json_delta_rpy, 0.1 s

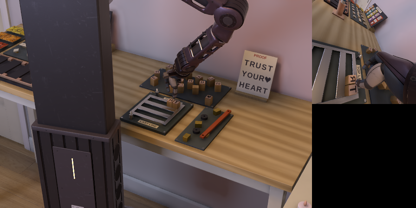R 220 -231 884, -1 1 -100, 78 63 0, 21, tips 12 16 104, 12 62 105, 6 36 62, -8 34 55, -18 33 50. Base. Camera -1359 -616 1858, 81 23 -53, 27 -96 -1

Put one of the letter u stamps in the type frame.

{"arm": {"position": {"x": 22.1, "y": 5.1, "z": -1.4}, "rotation": {"roll": -0.3, "pitch": 0.3, "yaw": -8.6}, "grip": 0.26}}
